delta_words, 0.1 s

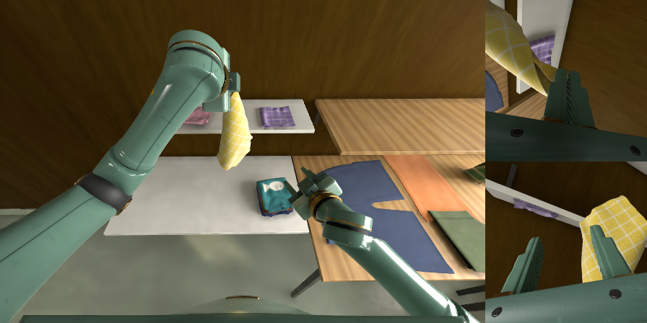R 153 438 333, -19 43 88, -77 50 -41, 51. L -39 230 447, 13 56 82, 0 -83 56, 2. Base. Head 0 48. Camera 1659, 0 74 67, 100 0 0

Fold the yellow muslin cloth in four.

R down 1 away 2 tipaway 0 L down 1 away 2 tipaway 0 close 2 B500500500
